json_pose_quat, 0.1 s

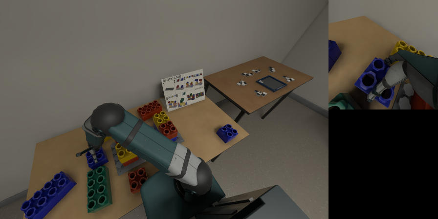R 467 437 70, -27 26 -93, 95 22 -22, 96, tips 15 -12 123, 21 106 124, 4 107 125. Base. Camera 11 141 856, 60 -27 -75, -41 -91 0
{"arm": {"position": [0.467, 0.437, 0.070], "rotation": [0.193, -0.625, -0.756, -0.014], "gripper": 0.096, "thumb": [0.015, -0.012, 0.123], "index": [0.021, 0.106, 0.124], "middle": [0.004, 0.107, 0.125]}, "base": [0.000, 0.000, 0.000]}

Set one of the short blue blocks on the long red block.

{"arm": {"gripper": 0.094, "thumb": [0.015, -0.004, 0.125], "index": [0.021, 0.101, 0.126], "middle": [0.004, 0.102, 0.125]}, "base": [0.000, 0.000, 0.001]}
